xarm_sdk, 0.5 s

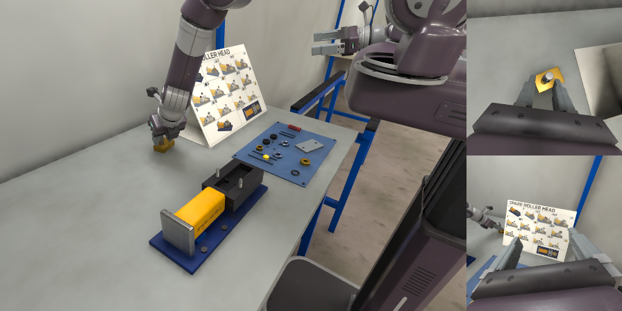R 326 -223 317, 94 26 -22, 31 -92 25, 94. L 616 209 41, 55 -20 -81, -34 -94 0, 35. Base. Camera 51 680 448, 45 -71 -54, -83 -56 6
right.set_servo_cartesian([325.6, -223.1, 317.4, 130.5, -70.5, 66.5])
right.set_gripper_position(850)
left.set_servo_cartesian([616.2, 209.5, 41.4, 180.0, -35.4, -19.8])
left.set_gripper_position(316)
base.move(0.0, 0.0, 0.0)

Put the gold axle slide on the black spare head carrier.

right.set_servo_cartesian([325.3, -223.3, 317.4, 130.2, -70.6, 66.8])
left.set_servo_cartesian([616.0, 209.4, 36.4, 180.2, -35.6, -19.8])
base.move(-0.1, 0.0, 0.0)
